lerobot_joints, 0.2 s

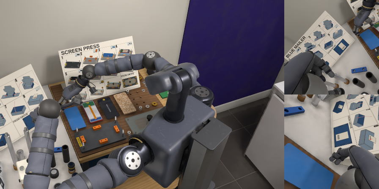R joints 91 14 -107 65 112 -39 -28, 636 36 67, 5 0 -100, 36 93 1, 79, tips 15 0 124, 24 93 126, 6 94 125, -10 40 66, -21 39 60. L joints 128 84 -91 127 97 -85 32, 400 311 321, 0 0 -100, -97 25 0, 14, tips 15 -27 124, 15 -67 125, 6 -43 74, -10 -40 66, -21 -39 60. Torso joints 638. Base. Camera -383 739 1311, 46 -57 -68, -73 -67 7
{"right_j1.pos": 90.7, "right_j2.pos": 13.7, "right_j3.pos": -106.7, "right_j4.pos": 65.1, "right_j5.pos": 112.2, "right_j6.pos": -39.3, "right_j7.pos": -27.6, "right_grip.pos": 82, "right_thumb_x.pos": 14.9, "right_thumb_y.pos": -0.1, "right_thumb_z.pos": 124.5, "right_index_x.pos": 23.7, "right_index_y.pos": 93.3, "right_index_z.pos": 125.5, "right_middle_x.pos": 6.1, "right_middle_y.pos": 93.6, "right_middle_z.pos": 125.2, "right_ring_x.pos": -9.8, "right_ring_y.pos": 40.2, "right_ring_z.pos": 66.2, "right_little_x.pos": -21.3, "right_little_y.pos": 39.2, "right_little_z.pos": 59.6, "left_j1.pos": 127.9, "left_j2.pos": 83.8, "left_j3.pos": -90.7, "left_j4.pos": 127.4, "left_j5.pos": 97.4, "left_j6.pos": -84.9, "left_j7.pos": 31.7, "left_grip.pos": 14, "left_thumb_x.pos": 15.0, "left_thumb_y.pos": -26.6, "left_thumb_z.pos": 124.1, "left_index_x.pos": 15.0, "left_index_y.pos": -67.3, "left_index_z.pos": 125.4, "left_middle_x.pos": 5.9, "left_middle_y.pos": -43.3, "left_middle_z.pos": 73.7, "left_ring_x.pos": -10.1, "left_ring_y.pos": -40.4, "left_ring_z.pos": 66.0, "left_little_x.pos": -21.3, "left_little_y.pos": -38.8, "left_little_z.pos": 59.8, "t1.pos": 638.4, "forward.pos": 0.0, "left.pos": 0.0, "turn_left.pos": 0.0}

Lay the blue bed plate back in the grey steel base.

{"right_j1.pos": 89.1, "right_j2.pos": 13.4, "right_j3.pos": -106.6, "right_j4.pos": 64.1, "right_j5.pos": 111.6, "right_j6.pos": -38.5, "right_j7.pos": -28.3, "right_grip.pos": 82, "right_thumb_x.pos": 15.1, "right_thumb_y.pos": 0.4, "right_thumb_z.pos": 124.3, "right_index_x.pos": 23.7, "right_index_y.pos": 93.4, "right_index_z.pos": 125.6, "right_middle_x.pos": 6.1, "right_middle_y.pos": 93.5, "right_middle_z.pos": 125.2, "right_ring_x.pos": -9.8, "right_ring_y.pos": 40.4, "right_ring_z.pos": 66.5, "right_little_x.pos": -21.4, "right_little_y.pos": 39.3, "right_little_z.pos": 58.9, "left_j1.pos": 127.8, "left_j2.pos": 83.7, "left_j3.pos": -90.7, "left_j4.pos": 127.3, "left_j5.pos": 97.4, "left_j6.pos": -84.8, "left_j7.pos": 31.6, "left_grip.pos": 14, "left_thumb_x.pos": 15.2, "left_thumb_y.pos": -26.5, "left_thumb_z.pos": 124.2, "left_index_x.pos": 14.8, "left_index_y.pos": -67.0, "left_index_z.pos": 125.4, "left_middle_x.pos": 5.8, "left_middle_y.pos": -43.2, "left_middle_z.pos": 73.2, "left_ring_x.pos": -10.2, "left_ring_y.pos": -40.4, "left_ring_z.pos": 66.0, "left_little_x.pos": -20.5, "left_little_y.pos": -38.9, "left_little_z.pos": 59.3, "t1.pos": 638.3, "forward.pos": 0.0, "left.pos": 0.0, "turn_left.pos": 0.0}
